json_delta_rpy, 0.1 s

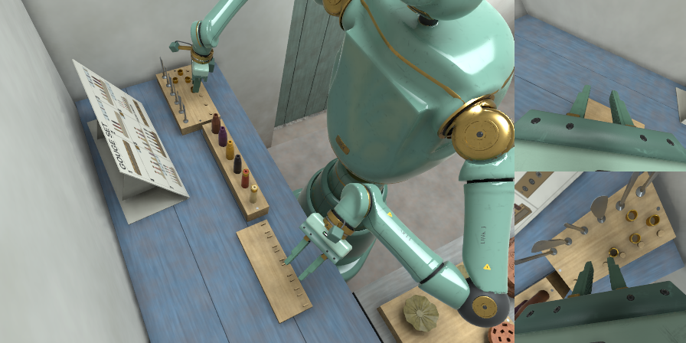R 404 -469 855, 19 -6 -98, -35 -94 -1, 26. L 438 246 965, 78 19 -60, 24 -97 1, 36. Base. Camera 688 425 1814, -28 -45 -85, -89 45 6

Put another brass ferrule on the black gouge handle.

{"right": {"position": {"x": 0.0, "y": -7.4, "z": -3.8}}}
